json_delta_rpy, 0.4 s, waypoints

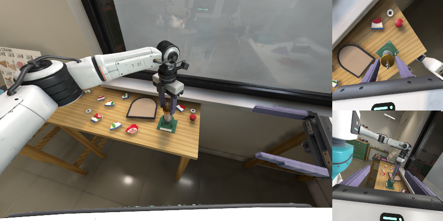R 299 -263 1065, 34 94 -7, 93 -33 19, 128. L 511 -17 924, -1 -1 -100, -73 -68 1, 57. Base. Camera 148 -2 1327, 66 -2 -75, -2 -100 0

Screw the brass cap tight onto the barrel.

{"right": {"position": {"x": 0.1, "y": 0.0, "z": 0.0}}, "left": {"position": {"x": -0.2, "y": -0.6, "z": -0.1}, "rotation": {"roll": 0.3, "pitch": 0.1, "yaw": 24.1}}, "base": {"forward": -0.1, "left": 0.0, "turn_left": 0.0}}
